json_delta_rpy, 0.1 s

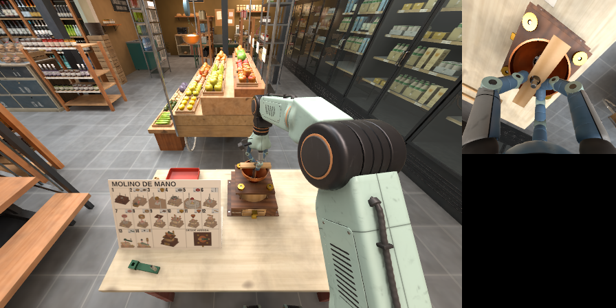R 538 97 240, -14 1 -99, 99 3 -14, 15, tips 0 -27 147, 5 8 141, -7 7 141. Base. Head 0 41. Camera 59 210 717, 75 0 -66, 0 -100 0

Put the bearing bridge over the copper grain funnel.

{"arm": {"position": {"x": 0.0, "y": 0.0, "z": -2.0}}}
